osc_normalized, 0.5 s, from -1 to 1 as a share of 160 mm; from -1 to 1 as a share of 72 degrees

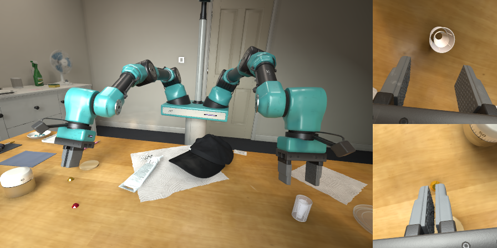R 943 -207 802, 43 0 -90, 0 -100 0, 7. L 870 424 832, 27 7 -96, 24 -97 0, 59. Camera 1306 229 1089, -93 -22 -31, -24 97 4

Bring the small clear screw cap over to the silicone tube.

[0.108, 0.000, -0.171, 0.001, -0.070, 0.001, 0.36, 0.269, 0.042, -0.107, 0.030, -0.110, 0.000, 0.00]
